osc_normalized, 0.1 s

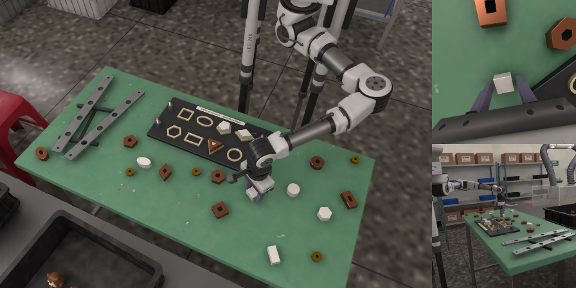R 733 -58 23, 0 0 -100, -73 -69 0, 49. Base. Camera 1272 -89 1023, -57 -10 -81, -18 98 0

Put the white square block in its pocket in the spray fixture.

[0.000, 0.000, 0.000, 0.000, 0.000, 0.000, 0.83, 0.000, 0.000, 0.000]
